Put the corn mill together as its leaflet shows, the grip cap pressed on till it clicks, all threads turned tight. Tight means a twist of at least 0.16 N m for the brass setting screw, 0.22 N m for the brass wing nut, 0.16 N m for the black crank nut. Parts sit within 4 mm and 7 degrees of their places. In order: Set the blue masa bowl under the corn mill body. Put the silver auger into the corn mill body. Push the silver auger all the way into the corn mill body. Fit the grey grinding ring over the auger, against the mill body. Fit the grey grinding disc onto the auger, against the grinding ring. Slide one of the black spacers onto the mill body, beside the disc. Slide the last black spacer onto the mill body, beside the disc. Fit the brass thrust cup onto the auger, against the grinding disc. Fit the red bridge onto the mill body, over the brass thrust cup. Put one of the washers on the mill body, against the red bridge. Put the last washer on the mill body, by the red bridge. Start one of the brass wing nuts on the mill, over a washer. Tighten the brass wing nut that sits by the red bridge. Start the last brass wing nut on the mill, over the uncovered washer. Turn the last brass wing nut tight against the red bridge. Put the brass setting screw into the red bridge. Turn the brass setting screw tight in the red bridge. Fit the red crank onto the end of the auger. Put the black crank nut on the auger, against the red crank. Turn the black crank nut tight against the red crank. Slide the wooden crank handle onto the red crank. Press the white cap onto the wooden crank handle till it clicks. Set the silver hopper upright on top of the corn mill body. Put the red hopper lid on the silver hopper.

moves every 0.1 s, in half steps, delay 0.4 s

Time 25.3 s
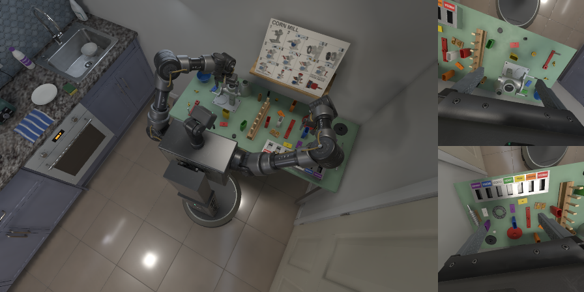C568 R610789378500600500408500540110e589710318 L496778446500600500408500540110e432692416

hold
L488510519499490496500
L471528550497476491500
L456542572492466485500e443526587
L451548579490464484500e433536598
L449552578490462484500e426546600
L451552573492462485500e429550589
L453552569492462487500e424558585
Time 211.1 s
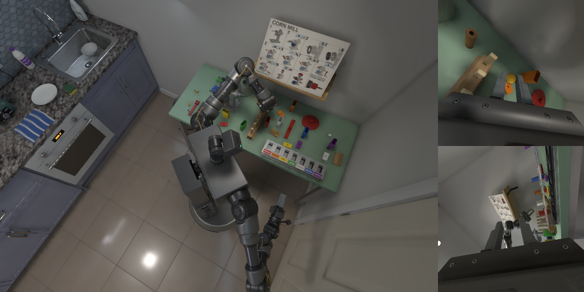C568 R575840303536475590498596528034e527821191 L575839462546570554588455484021e520752461

hold
hold
hold
hold
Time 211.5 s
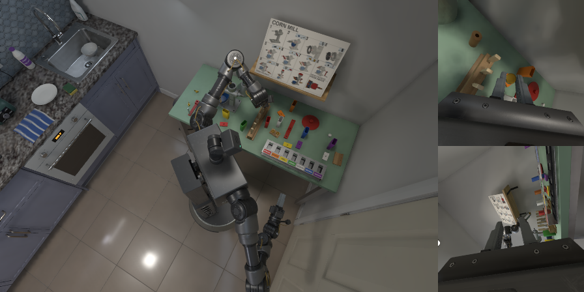C568 R575840304536475590498596528034e527821191 L570832461552571547585450482021e507746469

L499498502501502498500
L494484504506510489500
L484466510512520481500
L477456512517526474500
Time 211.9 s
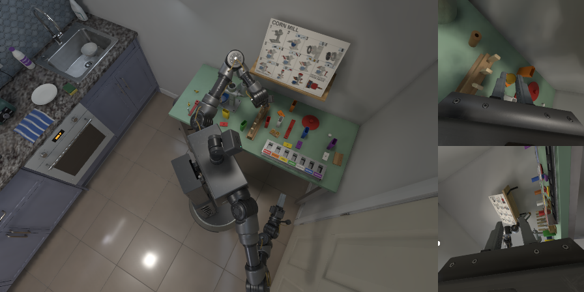C568 R575840304536475590498596528034e527821191 L570832461552572547585450482021e507746469

L475456513517528472500
L474458510515528473500
L474460510514528475500
L472458510512528475500
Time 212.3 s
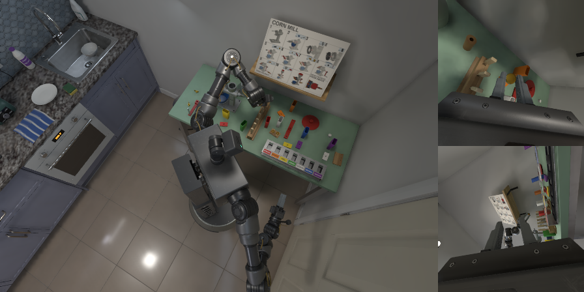C568 R575840303536475590498596528034e527821191 L569829461559566546580446475021e502747472

L467458512511526474500
L462454515511528474500
L457450516511530472500
L453446516512532470500
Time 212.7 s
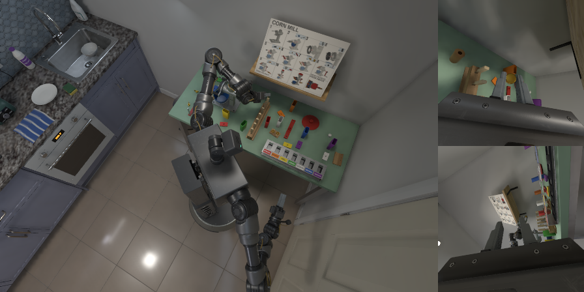C568 R575840303536475590498596528034e527821191 L563819464580547538560436452021e477759485

L448446517510532470500
L439448520507532471500
L430450522505532470500
L419456524501532471500
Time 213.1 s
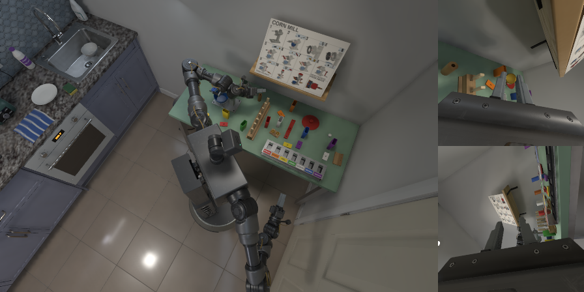C568 R575840304536475590498596528034e527821191 L555811467592530524539431438021e440781488

L409460529498532474500
L398468534493528477500
L394478535488524479500
L391492538483518482500
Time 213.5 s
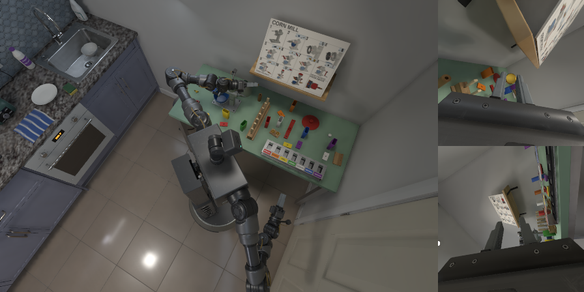C568 R575840304536475590498596528034e527821191 L542801471599510504510430430021e413786478

L390502540480514485500e447520443
L394516541475506488500e453530443
L395528544470500490500
L402542544466492493500
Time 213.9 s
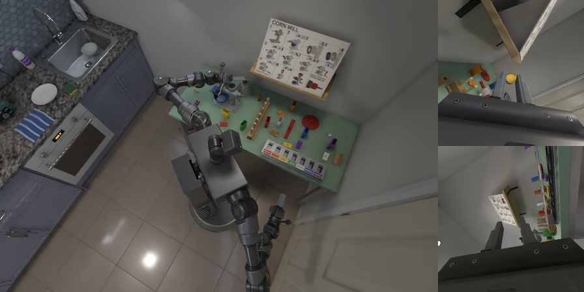C568 R575840304536475590498596528034e527821191 L521795479599493486486426434021e395788465

L408550544465486497500
L419554541465480499500
L429558538465478499500
L439560533466476500500
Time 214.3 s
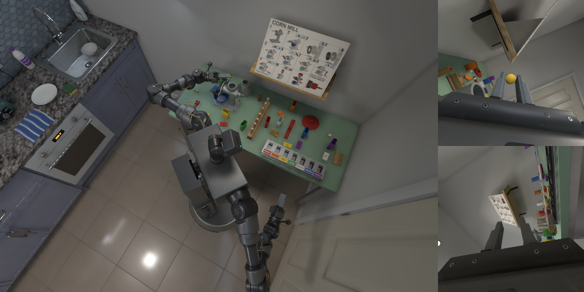C568 R575840304536475590498596528034e527821191 L500798487597483486478417448021e385793453

L446562531470474501500
L449576528479480501500
L452592524489488503500
L480588508496496501500e509550490
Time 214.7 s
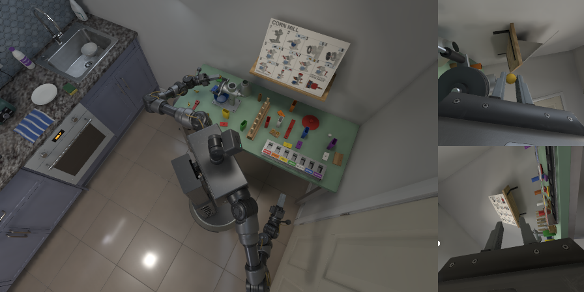C568 R575840304536475590498596528034e527821191 L484810496598480504482407467021e378799442

L521572488e514552496
L535542482e512534502
L521516488e506512502
hold
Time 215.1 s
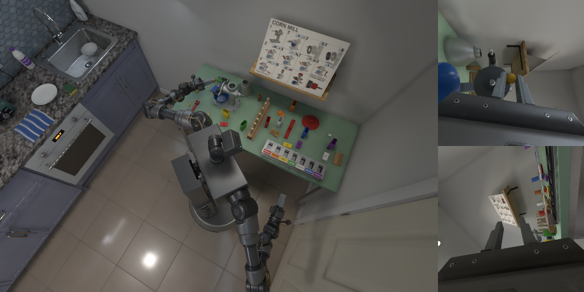C568 R575840303536475590498596528034e527821191 L474826501597483518487403478021e376806434

hold
hold
hold
hold
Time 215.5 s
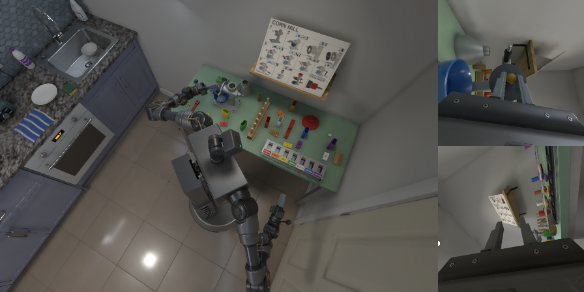C568 R575840303536475590498596528034e527821191 L478833498597482518486403478021e379814434

hold
hold
hold
hold
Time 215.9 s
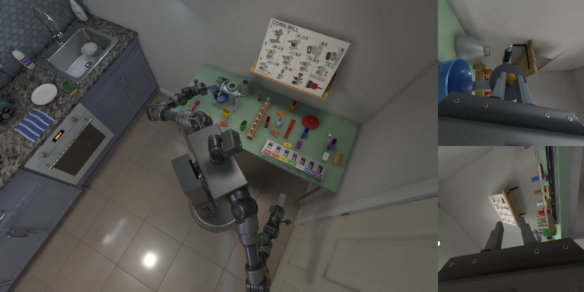C568 R575840304536475590498596528034e527821191 L478833498597482518487403478021e379814434

hold
hold
hold
hold
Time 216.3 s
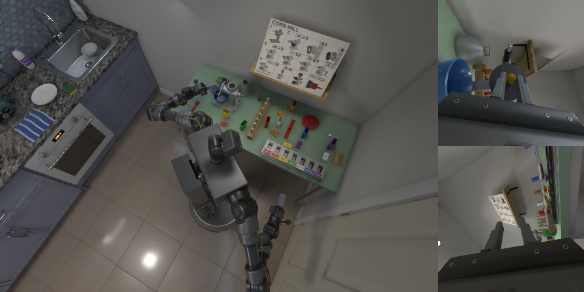C568 R575840304536475590498596528034e527821191 L478833498597482518486403478021e379814434

hold
hold
hold
hold
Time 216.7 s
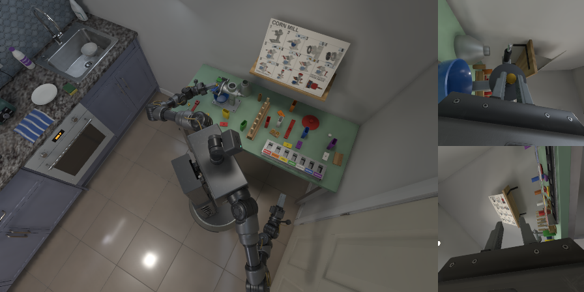C568 R575840304536475590498596528034e527821191 L478833498597482518486403478021e379814434

hold
hold
hold
L506498496
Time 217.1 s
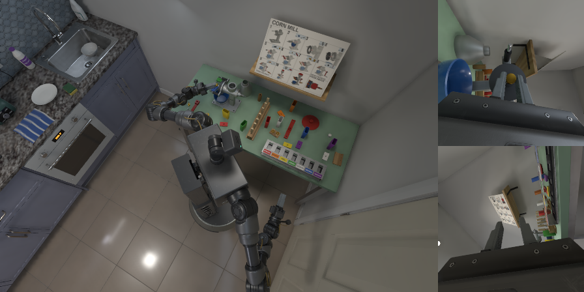C568 R575840304536475590498596528034e527821191 L478833498597482518486403478021e379814434

L511498493
L516498490
L516500490
L516500490
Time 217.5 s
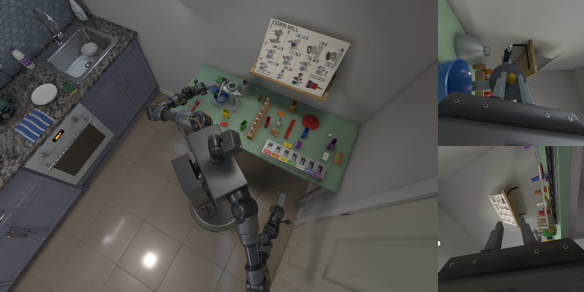C568 R575840304536475590498596528034e527821191 L478833498597482518486403478021e379814434

L516498490
L516498490499502502500
L516498490
L516498490
